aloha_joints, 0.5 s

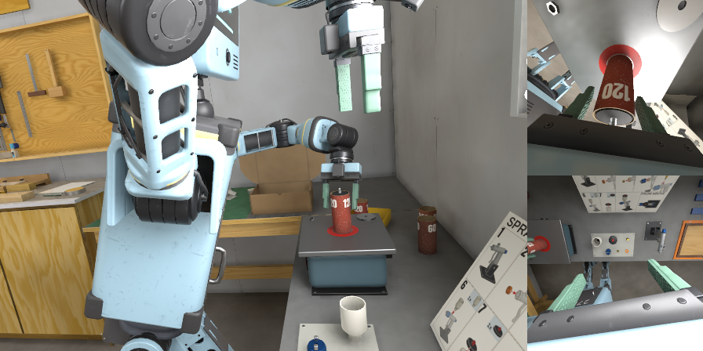R joints 6 134 46 102 -41 102 -140, 357 -298 514, 0 0 -100, 0 -100 0, 110. L joints 111 41 -91 107 112 -75 125, 424 105 218, -20 -37 -91, 88 -47 -1, 72. Torso joints 463. Base. Camera 194 -794 531, 2 98 -21, 99 -5 -12
[1.936, 0.724, -1.593, 1.872, 1.947, -1.304, 2.185, 0.66, 0.112, 2.341, 0.801, 1.776, -0.722, 1.772, -2.435, 1.00, 0.463, 0.000, 0.000, 0.000]

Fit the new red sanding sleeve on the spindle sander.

[1.997, 0.721, -1.541, 1.850, 2.014, -1.381, 2.198, 0.66, 0.112, 2.341, 0.801, 1.776, -0.722, 1.772, -2.435, 1.00, 0.463, 0.000, 0.000, 0.000]
